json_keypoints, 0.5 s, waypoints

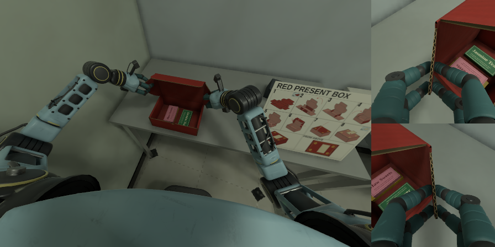R 529 -43 954, 64 35 -68, 56 -82 11, 0, tips 19 -6 131, 19 6 130, -19 8 130, -19 -4 130. L 564 253 954, 53 -49 -69, -74 -66 -10, 0, tips 18 6 129, 19 -6 130, -19 -9 131, -19 3 130. Base. Head 8 58. Camera 121 11 1371, 53 7 -85, 14 -99 0
{"right": {"points": [452.0, -85.2, 1036.5, 523.1, -34.8, 953.3, 534.3, -51.2, 955.4], "thumb": [18.7, -6.1, 130.7], "index": [18.6, 6.3, 130.3], "middle": [-18.6, 8.5, 130.3], "ring": [-18.6, -3.9, 129.8]}, "left": {"points": [500.6, 311.5, 1036.6, 557.0, 245.9, 952.8, 571.9, 259.1, 954.9], "thumb": [18.4, 6.0, 129.3], "index": [18.6, -6.4, 129.8], "middle": [-18.6, -9.1, 130.7], "ring": [-18.6, 3.3, 129.9]}, "base": [0.0, 0.0, 0.000], "head": [0.141, 1.010]}

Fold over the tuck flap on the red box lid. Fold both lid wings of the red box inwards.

{"right": {"points": [416.1, -36.8, 1015.7, 510.5, -13.0, 944.9, 514.5, -32.5, 946.5], "thumb": [18.7, 17.9, 116.6], "index": [18.6, -27.7, 103.3], "middle": [-18.6, -26.4, 103.5], "ring": [-18.6, 26.1, 108.8]}, "left": {"points": [453.9, 272.6, 1015.6, 539.2, 227.0, 943.9, 547.7, 245.0, 945.5], "thumb": [18.5, -15.7, 116.3], "index": [18.6, 25.7, 105.8], "middle": [-18.6, 26.1, 105.1], "ring": [-18.6, -29.5, 104.1]}}
